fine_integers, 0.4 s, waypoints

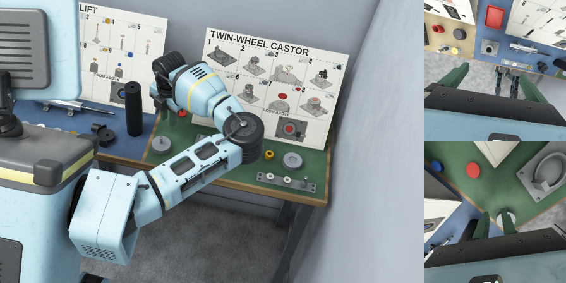R 526 -255 73, 0 0 -100, -50 -87 0, 26. L 513 261 317, 0 0 -100, 0 -100 0, 110. Base. Camera -435 -490 1175, 64 6 -77, 19 -98 8
52556,-25491,7347,30336,-8127,21,2568,51254,26128,31665,31405,16,-2,11000,0,0,0

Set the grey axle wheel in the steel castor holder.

47154,-24778,7570,30339,-8123,29,2568,51241,26124,31681,31400,15,1,11000,1,4,0
